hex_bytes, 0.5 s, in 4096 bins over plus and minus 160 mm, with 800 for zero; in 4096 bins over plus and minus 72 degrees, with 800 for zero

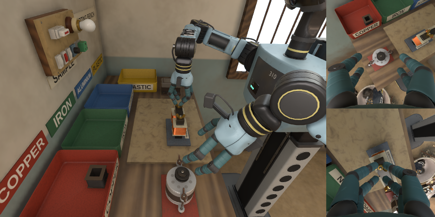R 86 401 625, 0 100 0, 93 0 -37, 8, tips 18 -12 131, 19 12 131, -19 12 131, -19 -12 132. L 102 314 278, -46 85 26, 48 -1 88, 80, tips 19 48 131, 19 -48 131, -19 -48 131, -19 48 131. Base. Camera 564, 2 58 81, 100 -4 0

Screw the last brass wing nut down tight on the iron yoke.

8018008E37FF804882FFB8018538028007B980680079C8018008597F7800800800800800800496800800800800800800800800800800800800800800800
